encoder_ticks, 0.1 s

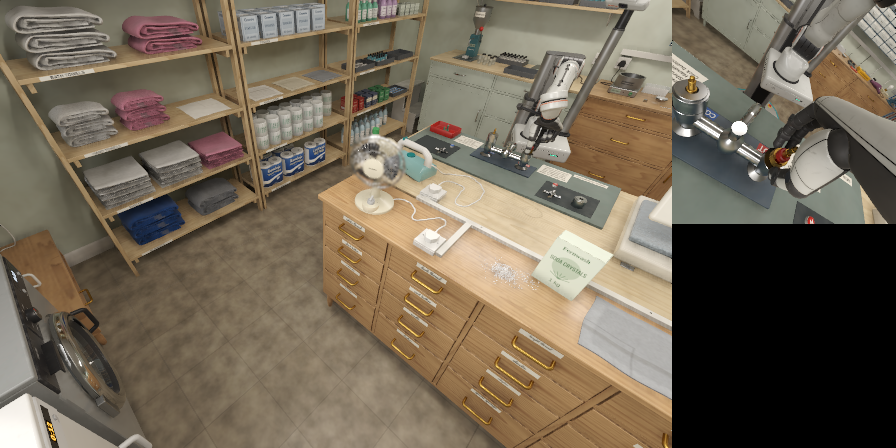R joints 11 38 62 -62 157 121, 578 -102 986, 1 1 -100, -94 33 -1, 35, tips 22 38 176, 35 92 178, 9 96 178, -14 60 81, -32 58 74. Torso joints 436. Base. Camera 2166 -427 1662, -69 -29 -66, -40 92 2
2174,2478,2755,1341,3835,3423,35,22,38,176,35,92,178,9,96,178,-14,60,81,-32,58,74,436,0,0,2048

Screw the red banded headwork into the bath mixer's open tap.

2119,2454,2793,1236,3789,3228,38,21,38,176,34,97,178,9,96,178,-14,57,89,-31,58,78,436,0,0,2048
